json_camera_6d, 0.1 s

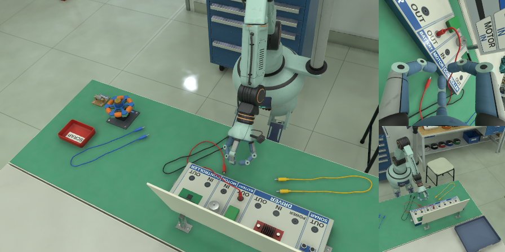R 159 133 1308, -21 97 13, -97 -20 -13, 24, tips 0 -20 132, 17 10 132, -18 10 132. Base. Camera 1191, -9 -65 -75
{"arm": {"position": [0.159, 0.133, 1.308], "rotation": [0.096, 0.158, -0.983, -0.972, -0.196, -0.126], "gripper": 0.024, "thumb": [0.000, -0.020, 0.132], "index": [0.017, 0.010, 0.132], "middle": [-0.018, 0.010, 0.132]}, "base": [0.000, 0.000, 0.000]}

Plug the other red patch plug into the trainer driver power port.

{"arm": {"position": [0.153, 0.126, 1.319], "rotation": [-0.209, 0.163, -0.964, -0.963, -0.207, 0.174], "gripper": 0.024, "thumb": [0.000, -0.021, 0.133], "index": [0.017, 0.010, 0.132], "middle": [-0.017, 0.010, 0.133]}, "base": [0.000, 0.000, 0.000]}
